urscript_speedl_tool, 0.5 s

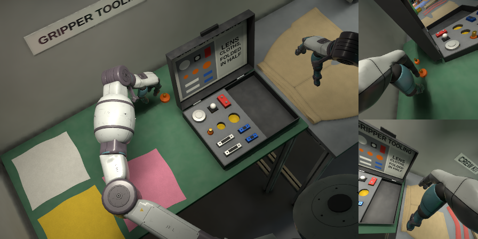R 415 1162 866, 0 100 0, -27 0 96, 119, tips 21 -14 152, 30 130 154, 6 130 155. L -179 1399 905, 1 100 -1, -73 0 -68, 14, tips 21 -34 154, 23 -82 155, 9 -54 93. Base. Camera 1490, -4 87 49, 100 4 0

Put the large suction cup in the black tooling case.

speedl(in_tool([0.000, 0.000, 0.000, 0.00, 0.00, 0.00]), a=5) # right
rq_move(0) # right
set_thumb([0.000, 0.000, 0.000]) # right
set_index([0.000, 0.000, 0.000]) # right
set_middle([0.000, 0.000, 0.000]) # right
speedl(in_tool([0.015, -0.119, 0.026, 0.01, 0.00, 0.01]), a=5) # left
rq_move(225) # left
set_thumb([0.000, 0.000, 0.000]) # left
set_index([0.000, 0.000, 0.000]) # left
set_middle([0.000, 0.000, 0.000]) # left
set_base([0.000, 0.000, 0.000])
